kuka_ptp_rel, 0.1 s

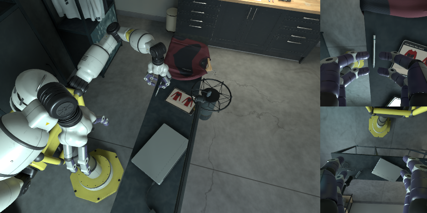R joints 159 20 -110 82 152 -107 -35, 449 -129 444, 0 0 -100, -8 100 0, 202, tips 29 -117 235, 29 116 235, -29 116 235, -29 -116 235. L joints 143 69 -124 107 -69 100 31, 568 591 72, 0 0 -100, 100 -5 0, 27, tips 29 27 210, 29 -26 210, -29 -26 210, -29 26 210. Torso joints 589. Camera 823 -372 1247, -13 54 -83, 97 25 1

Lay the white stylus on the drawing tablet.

L: PTP_REL {A1 -0.42, A2 0.26, A3 -0.04, A4 0.27, A5 -0.37, A6 -0.35, A7 0.01}
L: GRIP(27.3)
